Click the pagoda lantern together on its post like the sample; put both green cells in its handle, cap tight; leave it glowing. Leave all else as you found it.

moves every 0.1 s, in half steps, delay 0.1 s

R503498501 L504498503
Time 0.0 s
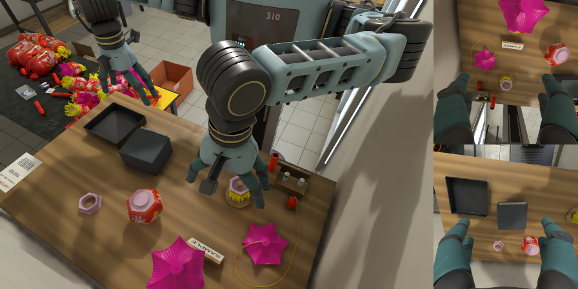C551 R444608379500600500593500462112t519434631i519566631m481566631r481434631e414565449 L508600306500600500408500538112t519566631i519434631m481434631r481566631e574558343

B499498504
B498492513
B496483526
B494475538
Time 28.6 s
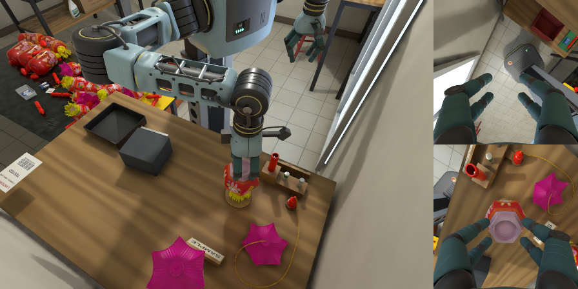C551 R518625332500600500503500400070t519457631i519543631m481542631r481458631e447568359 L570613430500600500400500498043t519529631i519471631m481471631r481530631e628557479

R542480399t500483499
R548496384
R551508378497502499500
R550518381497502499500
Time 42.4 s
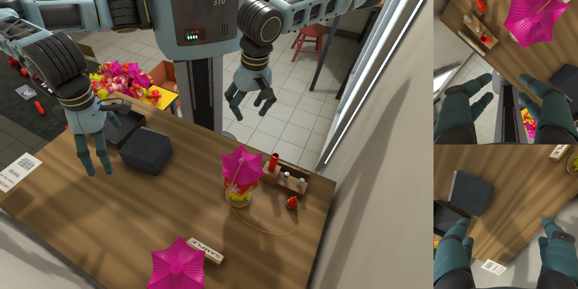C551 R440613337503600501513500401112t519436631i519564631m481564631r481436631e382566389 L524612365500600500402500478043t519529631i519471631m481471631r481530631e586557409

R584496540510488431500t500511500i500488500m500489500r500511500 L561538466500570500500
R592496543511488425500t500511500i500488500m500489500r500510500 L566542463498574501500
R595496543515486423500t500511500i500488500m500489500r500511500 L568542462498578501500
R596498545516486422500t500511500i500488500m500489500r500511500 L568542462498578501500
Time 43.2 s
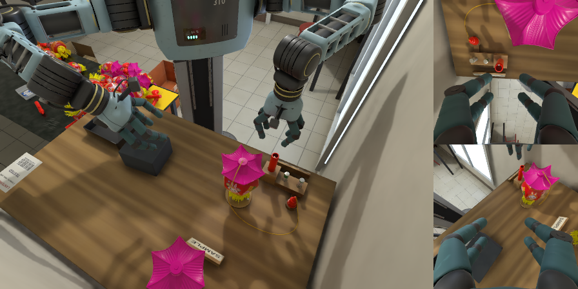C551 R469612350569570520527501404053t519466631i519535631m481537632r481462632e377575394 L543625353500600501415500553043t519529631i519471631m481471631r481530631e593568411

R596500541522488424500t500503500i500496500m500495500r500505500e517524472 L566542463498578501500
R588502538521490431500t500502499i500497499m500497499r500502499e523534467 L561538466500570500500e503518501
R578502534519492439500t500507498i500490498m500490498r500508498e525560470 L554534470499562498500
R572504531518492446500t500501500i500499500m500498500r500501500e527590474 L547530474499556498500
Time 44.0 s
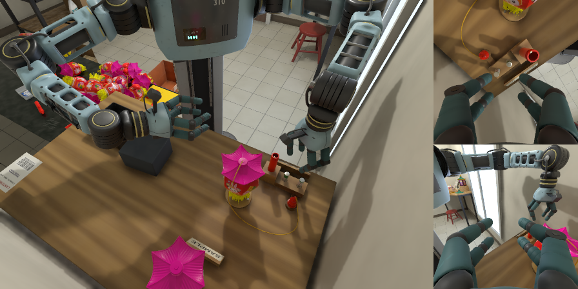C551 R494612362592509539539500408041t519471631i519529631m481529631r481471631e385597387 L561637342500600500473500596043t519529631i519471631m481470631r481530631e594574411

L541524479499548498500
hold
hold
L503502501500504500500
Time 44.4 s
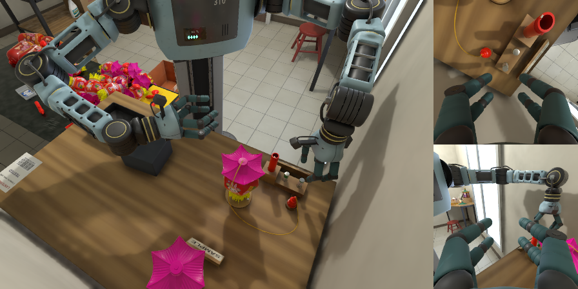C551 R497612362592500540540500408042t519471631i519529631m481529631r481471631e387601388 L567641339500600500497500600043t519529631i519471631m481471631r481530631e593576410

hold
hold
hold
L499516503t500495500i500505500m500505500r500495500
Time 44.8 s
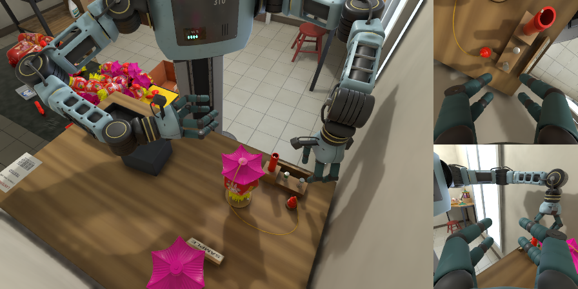C551 R497612362592500540540500408042t519471631i519529631m481529631r481471631e387601388 L567641338500600501498499600043t519529631i519471631m481471631r481530631e593576410

L499534503
L499550503t500494500i500505500m500505500r500495500
L501556502t500494500i500505500m500505500r500495500
L501554502t500494500i500505500m500505500r500495500
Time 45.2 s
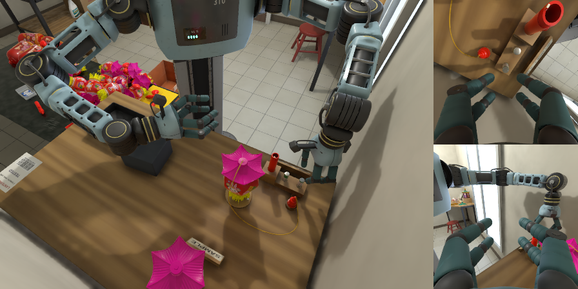C551 R497612363592500540540500408042t519471631i519529631m481529631r481471631e387601388 L567645338500600501498499600033t519524631i519475631m481475631r481525631e593578410

L501546502t500494500i500505500m500505500r500495500
L500540504t500494500i500505500m500505500r500495500
L500536504t500494500i500505500m500505500r500495500
L499526503t500494500i500505500m500505500r500495500
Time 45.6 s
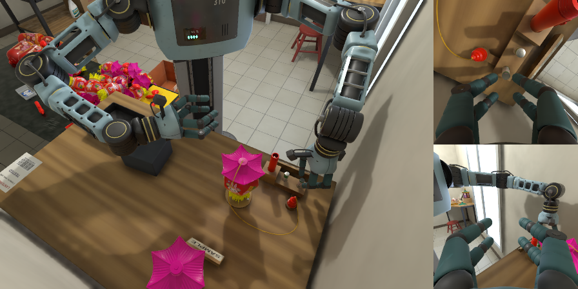C551 R497612363592500540540500408042t519471631i519529631m481529631r481471631e387601388 L567654338500600501498499600019t519516631i519481631m481481631r481519631e592582409

Lt500494500i500505500m500505500r500495500
Lt500494500i500505500m500505500r500495500
Lt500500499i500501500m500505500r500495500
L501500502i500500499m500505500r500495500
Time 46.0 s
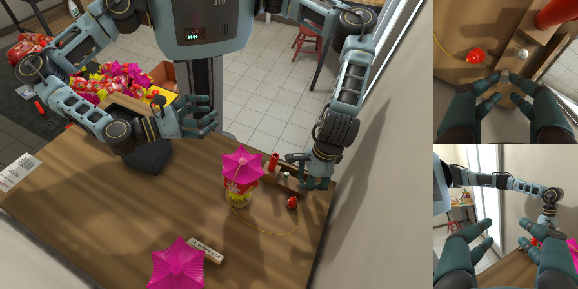C551 R497612363592500540540500408042t519471631i519529631m481529631r481471631e387601388 L567656338500600501498499600011t519511632i519484632m481487631r481513631e592583409

L501498502m500505500r500495500
L501488502m500505500r500495500
L501472502m500505500r500495500
L499446503t500497499i500505498m500504498r500496498
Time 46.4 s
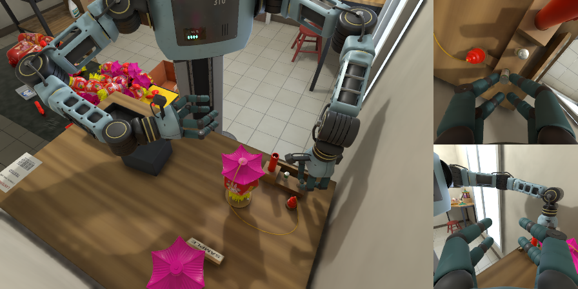C551 R497612362592500540540500408042t519471631i519529631m481529631r481471631e387601388 L567656338500600501498499600013t519512631i519483631m481492631r481508631e592583409

L499422503t500491496i500515494m500513493r500487493
L497400506t500486494i500522490m500520488r500480488
L490388510499500503500
L478394519498496517500t500486493i500523489m500521487r500479487
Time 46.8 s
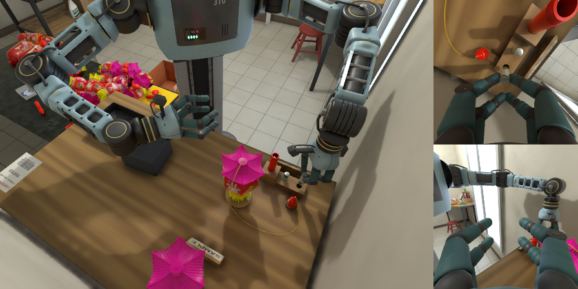C551 R497612363592500540540500408042t519471631i519529631m481529631r481471631e387601388 L567644338500600500498500600008t519510630i519486630m481495630r481505630e593577410

L465408528499492535500t500486493
L452430541498486554500t500485493i500524489m500522487r500479487
L442446548497484565500
L433456556495482574500
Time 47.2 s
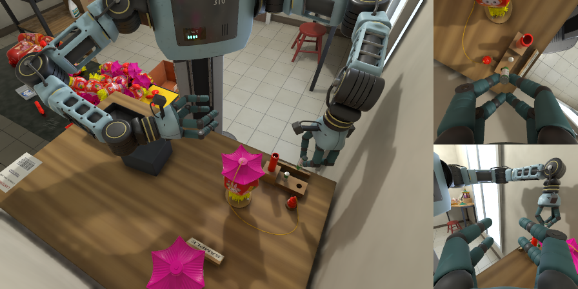C551 R497612363592500540540500408042t519471631i519529631m481529631r481471631e387601388 L561630343482598498494501600008t519510630i519486630m481495630r481505630e600575417

L427462559493482577500
L425464562491482578500
L422466562489480579500e552540585
L422468562487480580500
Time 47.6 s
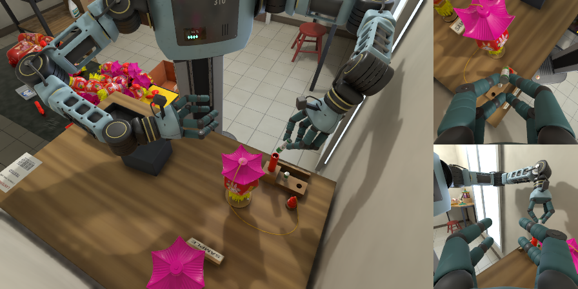C551 R497612363592500540540500408042t519471631i519529631m481529631r481471631e387601388 L549624351446584491484501599008t519510630i519486630m481495630r481505630e609581429

L420470563485480579500
L420470563483480580500
L420470563482480579500
L420470563478482576500
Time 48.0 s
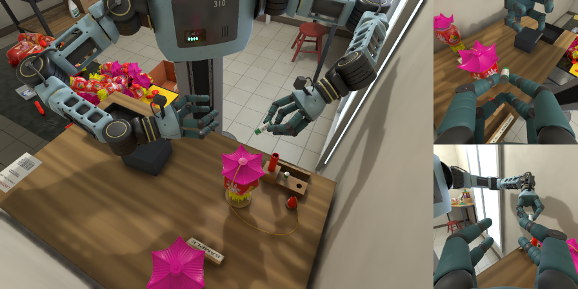C551 R497612363592500540540500408042t519471631i519529631m481529631r481471631e386602387 L537620359421558479475501597008t519510630i519486630m481495630r481505630e613586440

L421472560479482573500e502568570
L427476554479482564500e484602566
L437480547481484556500e465630565
L454486537484486545500e454632562
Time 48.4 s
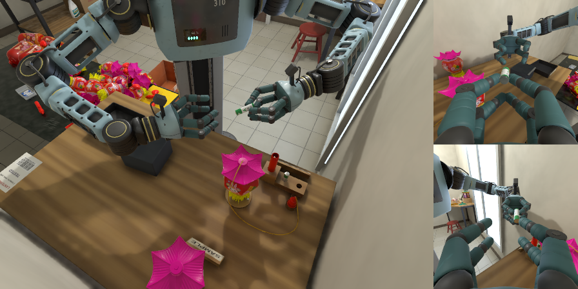C551 R497611363592500540540500408042t519471631i519529631m481529631r481471631e387601387 L522614368408518466466501594008t519510630i519486630m481495630r481505630e613601453

L476490523490488531500e462596546
L491496512
L497498504498496508500t500489496i500519492m500516491r500484491
L499500503t500494498i500511495m500509495r500491495
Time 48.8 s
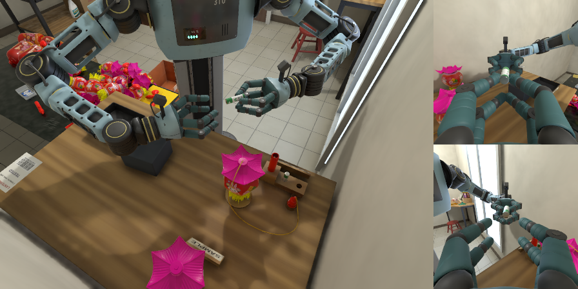C551 R497612363592500540540500408042t519471631i519529631m481529631r481471631e387601387 L518612372408501461461500592008t519510630i519486630m481495630r481505630e609613459

Lt500494498i500510496m500509496r500491496
Lr500491496
hold
R505500504t500505500i500495500m500495500r500505500
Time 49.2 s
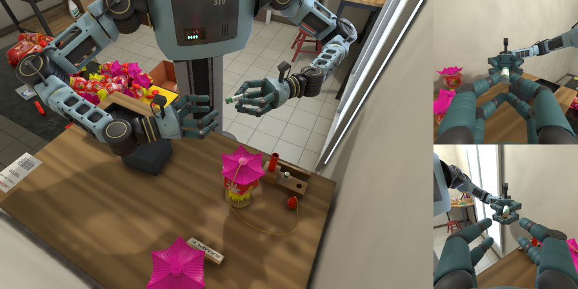C551 R497612363592500540540500408042t519471631i519529631m481529631r481471631e387601387 L518612372408500460460500592009t519511630i519486631m481494630r481506630e608613459

R519500510500502500500e506512499
R531500515502504499500t500505500i500495500m500495500r500505500e512526500
R540500519501506497500t500505500i500495500m500495500r500505500e516532500
R540498519t500505500i500495500m500495500r500505500e517534502
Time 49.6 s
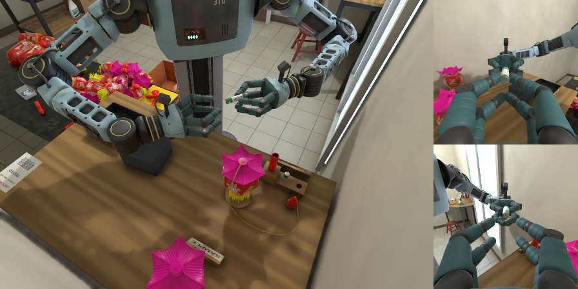C551 R501612364592500538538500408031t519477631i519523631m481524631r481476631e388604387 L518612372408500460460500592009t519511630i519486631m481494630r481506630e608613459

R537498518t500505500i500495500m500495500r500505500e518530499
R532498517t500505500i500495500m500495500r500505500e518528499
R530498513t500505500i500495500m500495500r500505500e519524496
R525498511t500505500i500495500m500495500r500505500e517520497
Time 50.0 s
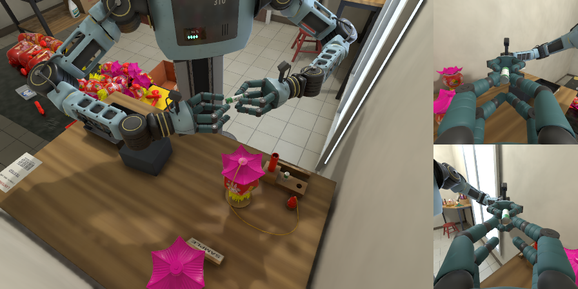C551 R506612366593499537537500407018t519483631i519518631m481518631r481482631e391608387 L518612372408500460460500592009t519511630i519486631m481494630r481506630e608613459

Rt500505500i500495500m500495500r500505500
Rt500505500i500495500m500495500r500505500
Rt500501500i500495500m500495500r500505500
Ri500500499m500495500r500505500
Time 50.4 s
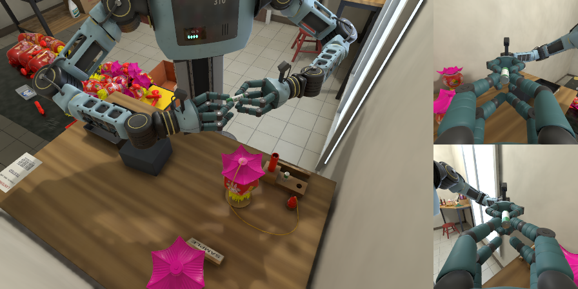C551 R508612367593499537537500407011t519487632i519514632m481513631r481487631e392610387 L518612372408500460460500592009t519511630i519486631m481494630r481506630e608613459

Ri500501499m500495500r500505500
Rm500495500r500505500
Rm500495500r500505500
Rt500503499i500497499m500497499r500503499
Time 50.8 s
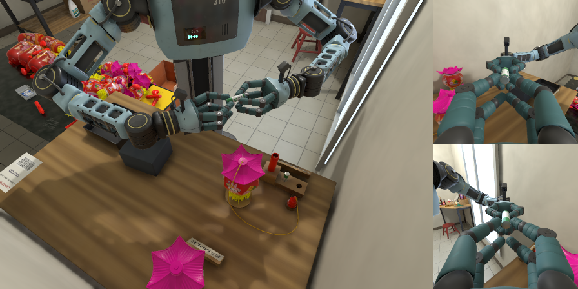C551 R508612367593499537537500407013t519486631i519515631m481507631r481493631e392610387 L518612372408500460460500592009t519511630i519486631m481494630r481506630e608613459

Rt500509497i500488496m500490495r500510495
Rt500509496i500487495m500489494r500511494
Rm500490495
Rt500509497i500488496m500489495r500511495
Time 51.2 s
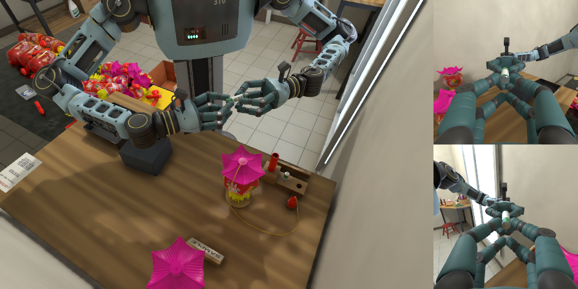C551 R509612367593499537537500407009t519488631i519514630m481506630r481494630e392610387 L518612372408500460460500592009t519511630i519486631m481494630r481506630e608613459

Ri500487495r500511494
R498500501t500509497m500489494r500512494
Rt500509496i500486494m500488494
Ri500485494
Rt500510496m500487494r500513494
Ri500484493m500486493r500514493 Lt500494498i500509497m500508497r500492497
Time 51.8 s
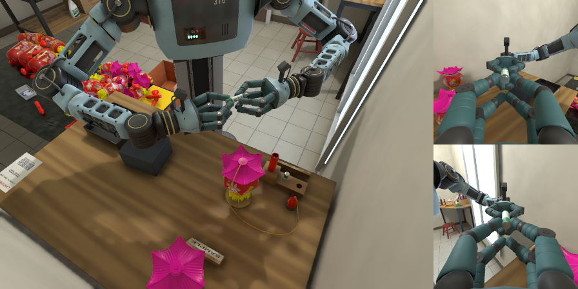C551 R508612367593499537537500407009t519489631i519513631m481505630r481494630e392610387 L518612372408500460460500592009t519511631i519486631m481494630r481506630e608613459

Lt500498499i500504499m500503499r500497499
Rt500511495i500483493m500486492r500515492 L503500505t500501500i500499500m500499500r500501500e497508504
Rm500485492 L523500512t500503500i500497500m500497500r500503500e499506523
R499498503i500482492r500516492 L551502522t500505500i500495500m500495500r500505500e498506549
R495484498499500503500t500511495m500484491r500516491 L577508528507498484500t500514500i500486500m500483500r500517500e513478564
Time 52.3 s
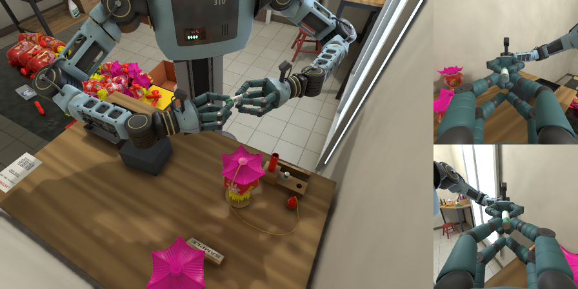C551 R508612367593499537537500407008t519489631i519513631m481505630r481494630e392610387 L521612373408500460460500592016t519514631i519482631m481491631r481509631e608614462

R487470493497502506500i500481491e493490499 L592518529515494464500t500515500i500485500m500480500r500520500e528440558
R497470486488502523500t500512495r500517491 L595528527523492446500i500491500m500483500e542398547
R513482479477504540500i500480491m500483491 L595534523529492436500e544374530
R530496472467504555500m500483490r500518490 L593538519532492434500r500504500
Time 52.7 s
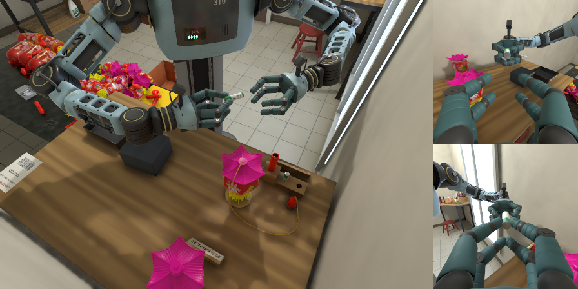C551 R508608365593509536537499407008t519489631i519513631m481505630r481495630e392606385 L535616377412524459457500590042t519529631i519470631m481472631r481527631e613601470

R541506470463506564500t500514494i500477489m500480489r500520489 L595538518533490431500
R544512469460506568500t500516493i500475487m500478487r500522487 L597538517534490433500
R545512470460508568500r500522486 L598538519534488433500
R545512470457508567500 L592536517533490436500
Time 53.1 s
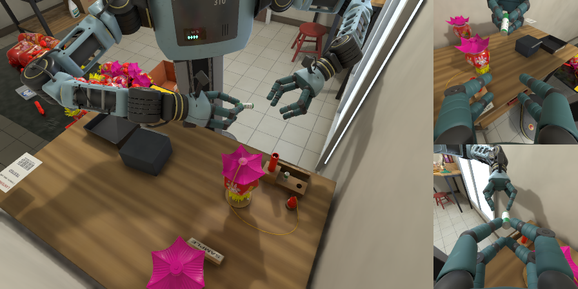C551 R514611361585542530536493407008t519489631i519513630m481505630r481495630e396598378 L548622379426556462454500589043t519529631i519470631m481471631r481529631e616589472

R547512469457508567500 L585534517531490441500
R547514469456508568500 L563524511523492455500
R550514470456508568500
R548516471455508566500 L516504505507496487500
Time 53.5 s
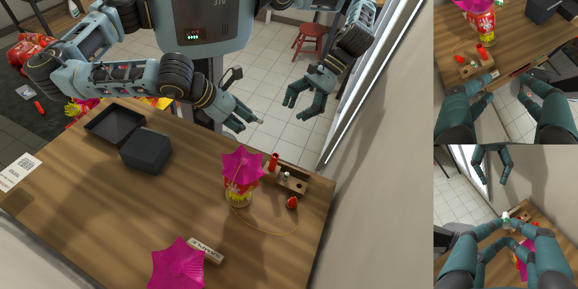C551 R522614356562578512538484409008t519489631i519513630m481505630r481495630e414584366 L562628382449580470449500586043t519529631i519470631m481471631r481529631e617588470

R549516473455508566500
R547516474454506565500e649424488
R548518476454506565500e655428503
R539530480459504555500
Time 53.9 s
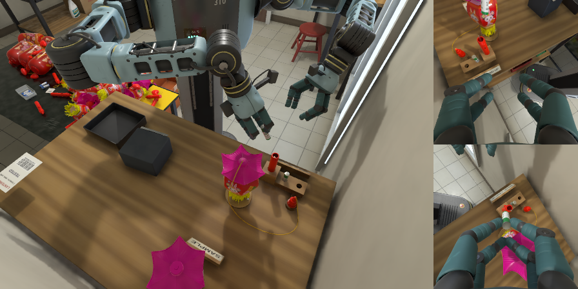C551 R528617351535593492541477412008t519489631i519513630m481505630r481495630e430575363 L562628382451582470448500586043t519529631i519470631m481471631r481529631e617588470

R529544486470504540500
R517542493481502524500
hold
hold
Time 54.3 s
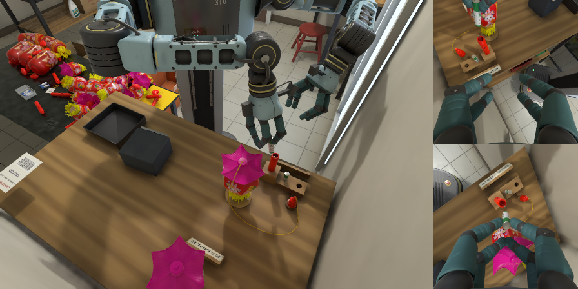C551 R533623348514596476545472415008t519489631i519513630m481505630r481495630e449569365 L563628382451582470448500586043t519529631i519470631m481471631r481529631e617588470

hold
hold
hold
hold
hold
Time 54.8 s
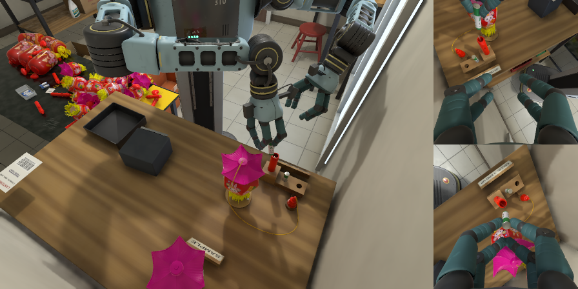C551 R533624348513596475545472415008t519489631i519513630m481505630r481495630e449569365 L563628382450582470448500586043t519529631i519470631m481471631r481529631e617588470

L497500502
R497500502 L492500502
hold
hold
R497498502
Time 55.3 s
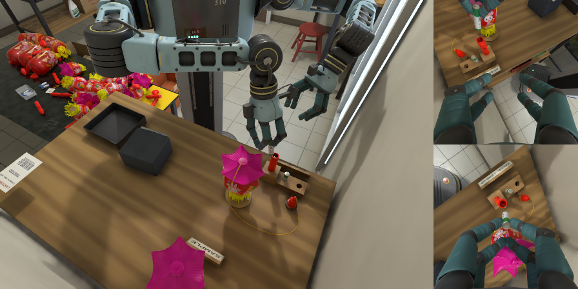C551 R533624348513596475545472415008t519489631i519513630m481505630r481495630e449570365 L562628382450582470448500586043t519529631i519470631m481471631r481529631e616588470

hold
R497498502
hold
R502502503498500501500
R517508511495502503500
R527514515491502505500
R527520515
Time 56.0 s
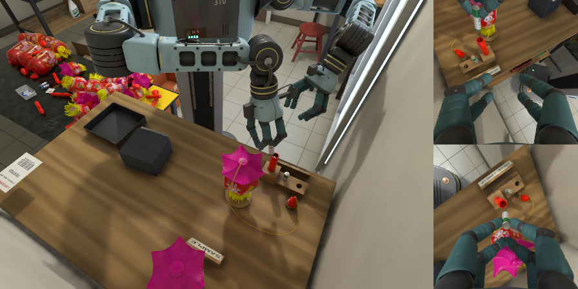C551 R534625349512596474545471415008t519489631i519513630m481505630r481495630e452570366 L562628382451582470448500586043t519529631i519470631m481471631r481529631e616588470

R518522513495500503500
R507520508
R500516504
R496512505
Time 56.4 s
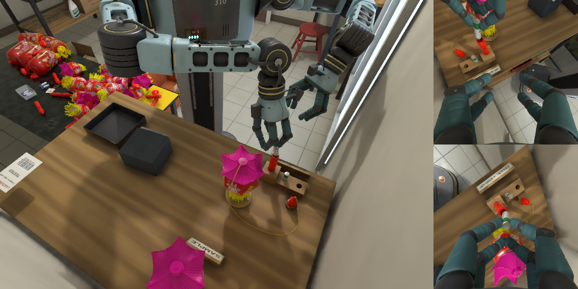C551 R537628350510595471545470416008t519489631i519513630m481505630r481495630e455571366 L562628382450582470448500586043t519529631i519470631m481471631r481529631e617588470

R497508506
R497506506
R496504505504500503500
R497502502506500503500
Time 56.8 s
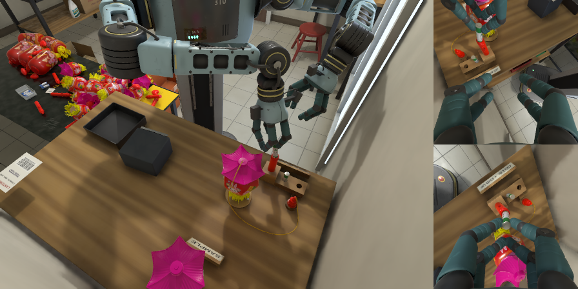C551 R537630351510595471545470416008t519489631i519513630m481505630r481495630e455572366 L562628382450582470448500586043t519529631i519470631m481471631r481529631e616588470

R497502499513500507500
R503502496518500508500
R504504491523500512500
R505504488526500513500
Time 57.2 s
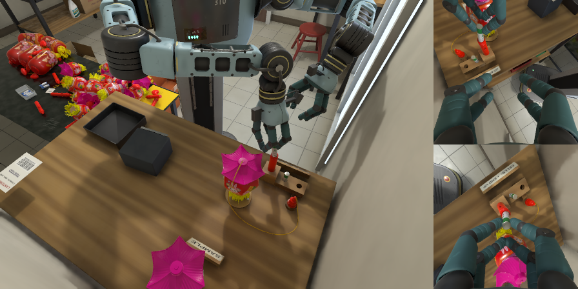C551 R537630350507597478546478414008t519489631i519513630m481505630r481495630e458573367 L562628382451582470448500586043t519529631i519470631m481471631r481529631e616588470

R506506485526500513500
R504508486523500512500t500515493i500474486
R503510489518500508500
R502510495512500505500
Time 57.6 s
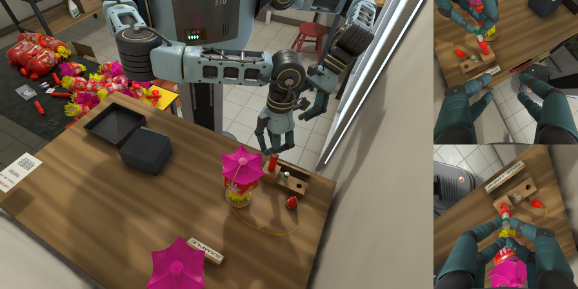C551 R538631349500599490547491412008t519489631i519513630m481505630r481495630e463575369 L562628382451582470448500586043t519529631i519470631m481471631r481529631e616588470

R500508500
hold
hold
hold
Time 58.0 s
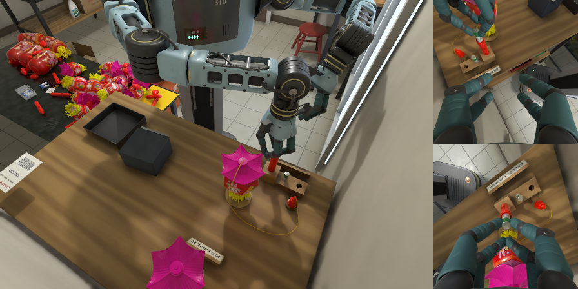C551 R539633348498600495548497412007t519489631i519513630m481505630r481495630e466576370 L562628382450582470448500586043t519529631i519470631m481471631r481529631e616588470

Rt500513494i500478489m500481489r500519489
R498496501t500505498i500490496m500492496r500508496
R497494502t500499500i500501500m500501500r500499500
R497488502t500497500i500503500m500503500r500497500
R497466502t500496500i500505500m500504500r500496500
R493440504500498500500t500486500i500514500m500517500r500484500e499466503 L498500497501504497500
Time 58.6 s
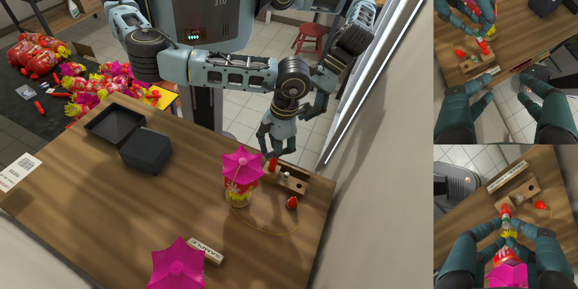C551 R539633348498600495548497412012t519487631i519515631m481507630r481493630e466576370 L562628382450582470448500586043t519529631i519470631m481471631r481529631e616588470

R475424512500490500500t500484500i500516500m500521501r500480501 L496506472505516488500
R452424524502480499500t500488500i500510500r500482500 L491516443511532478500
R420444538504466500500 L485524415514546467500
R395468549506456499500r500495500 L478528398515556457500
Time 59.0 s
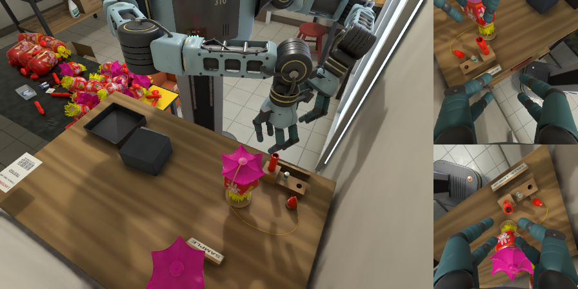C551 R535621350498600495553497415042t519471631i519529631m481526631r481474631e459570368 L562630377453585477457500590043t519529631i519470631m481471631r481529631e613602456

R376486557506448499500m500502500 L474528391514562451500
R373496564508446498500 L472528392509564447500
R391512556507454501500e393510489 L473528394505564447500e422464344
R420526545505464502500 L477528394500562447500e427440364
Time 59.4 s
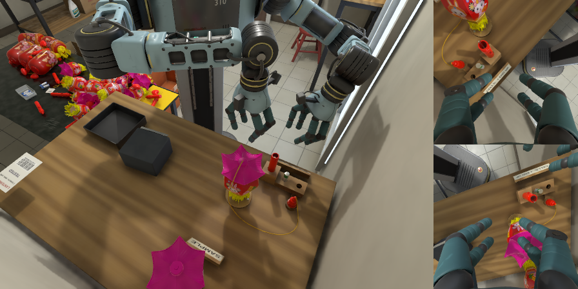C551 R518619358501600497573498432043t519471631i519529631m481529631r481471631e439570363 L559635361470595497487499599043t519529631i519470631m481471631r481529631e602606428

R451528527 L483526400495558450500e430436386
L489524410494552456500
L493516438491538468500
hold
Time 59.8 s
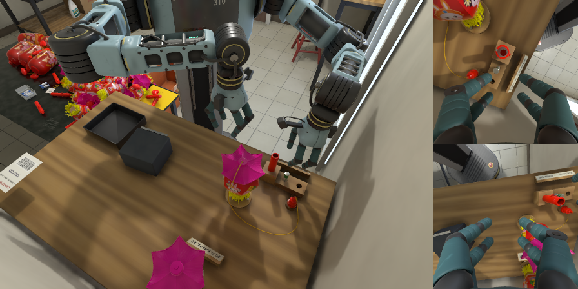C551 R510622362501600499581499441043t519470631i519529631m481529631r481471631e433571363 L557640347492600502515499599043t519529631i519470631m481471631r481529631e594599415

R497500504 L498502488
hold
hold
L500498500500500500500
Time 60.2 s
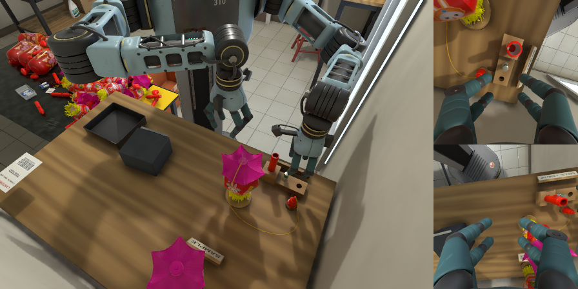C551 R509623362500600499581500441043t519470631i519529631m481529631r481471631e433571363 L557641343500600500524500597043t519529631i519470631m481471631r481529631e591597411

hold
L498498501
hold
R500500504498498501500 L499502503t500496500i500505500m500505500r500496500
R510508506489486509500 L499516503
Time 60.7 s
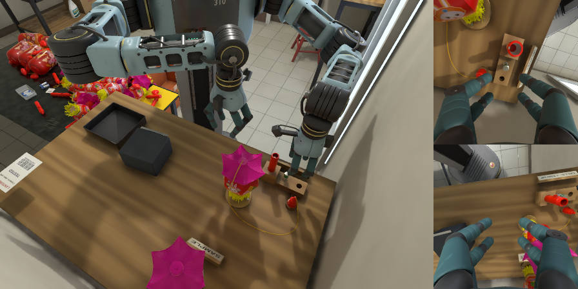C551 R509623362500600500581500441043t519470631i519529631m481529631r481471631e433571363 L557641343500600500524500597043t519529631i519470631m481471631r481529631e590597411

R523518508476472515500 L499534503t500496500i500505500r500496500
R534528508465460519500 L499550503t500496500i500505500m500505500r500496500
R541532512457454522500 L499556503t500496500i500505500m500505500r500496500
R544534512452452520500 L499554503t500496500i500505500r500496500
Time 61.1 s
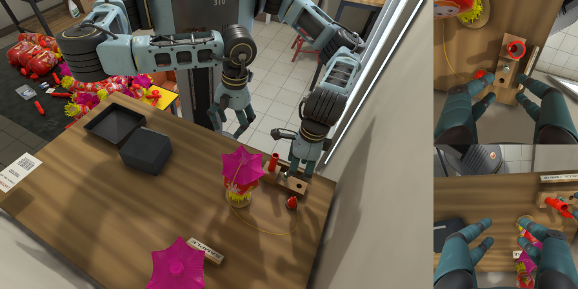C551 R513626362494599487589500454043t519471631i519529631m481529631r481471631e442570364 L557646343500600500524500597031t519524631i519476631m481477631r481524631e590599411

R542536513449450519500 L499548503t500496500i500505500m500504500r500496500
R541536512447448516500 L499542503t500496500i500505500m500504500r500496500
R541538512447448511500 L499536503t500496500i500505500m500504500r500496500
R541536512447448507500e562486521 L498524501t500496500i500505500m500504500r500496500
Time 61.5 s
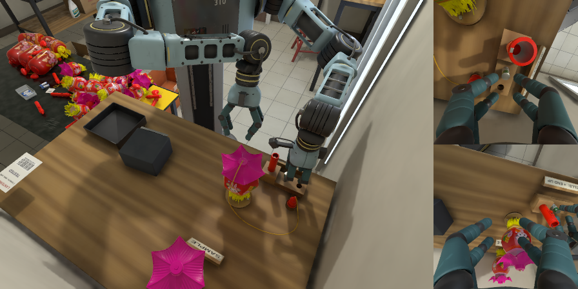C551 R519632363491591459598500479043t519471631i519529631m481529631r481471631e453568366 L557654343500600500524500597020t519519631i519482631m481481631r481519631e590602412

R539536513446448502500 L497514502t500496500i500505500m500504500r500496500
R539538513447448500500 Lt500496500i500505500m500504500r500496500
R538538511445448496500 Lt500496500i500505500m500504500r500501500
R538538511446450493500 Lt500501500i500500499m500504500
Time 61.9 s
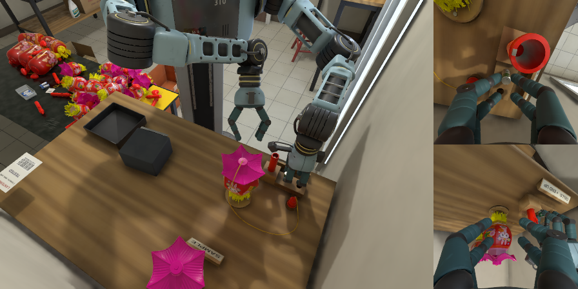C551 R526637364505575434600500507043t519470631i519529631m481529631r481471631e462567370 L557656343500600500524500597011t519514631i519487631m481486631r481515631e589602412

R536538512449450490500 L499498503i500500499m500504500
R534536511452452488500 L499488503m500504500
R529534511458456487500e524536507 L498474501m500504500
R520524507471468489500e513534502 L498450501m500504500
